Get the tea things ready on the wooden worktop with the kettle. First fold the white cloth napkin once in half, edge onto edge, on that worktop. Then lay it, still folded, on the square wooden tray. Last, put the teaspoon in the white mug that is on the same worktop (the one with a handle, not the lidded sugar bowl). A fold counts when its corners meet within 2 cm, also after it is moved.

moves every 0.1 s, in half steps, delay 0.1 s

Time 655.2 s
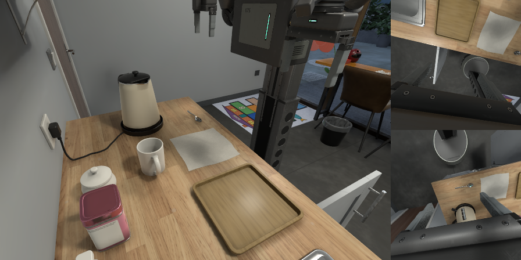C533 R508529475500600500545500411110e514432538 L563538364500600500455500589110e623454378

hold
R500504500 L500504500
R500514500e500514500 L500514500e500514500
R500528500e501530501 L500528500e500530500
R500542500e500542500 L500542500e500542500
R500550500e497546497 L500550500e500546497
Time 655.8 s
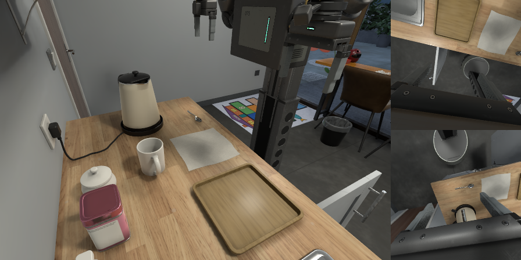C533 R508534475500600500545500411110e514435537 L563543364500600500455500589110e623458377

R499552501e497546497 L501552501e500548497
R500548500e499544499 L499548501e500546497
R501544501e499544499 L499542501e500544500
R501542501e500542500 L500540500e501542501
R499540501e501542501 L500538500e501540501
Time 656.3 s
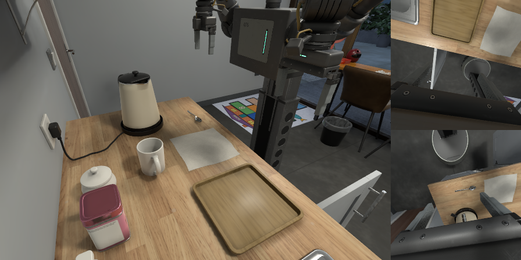C533 R508547475500600500545500411110e514447537 L563556364500600500455500589110e622470377

R499540501e501542501 L500540500e500542500
R500542500e500542500 L500544500e500542500
R500542500e500542500 L500544500e500542500
R500540500e500542500 L500540500e500540500
R501534501e501540504 L501532501e501538504
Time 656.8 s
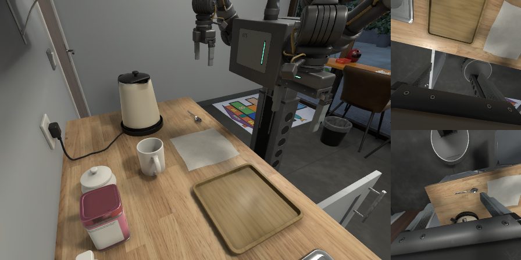C533 R508558475500600500545500411110e514458537 L563567364500600500455500589110e623481377

R501520501e506530506 L500520503e502528507
hold
hold
hold
hold
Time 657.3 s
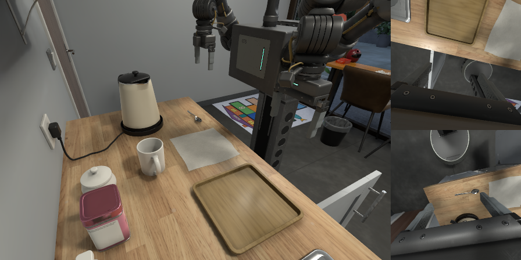C533 R508562475500600500545500411110e514464538 L563571364500600500455500589110e623487378

hold
R504510487499512496496 L493506507501512501496
R508520472497526494487 L483514517501526504487
R513532452496540490500 L472522529502540507500
R519540437494550486487 L465528536504550510491
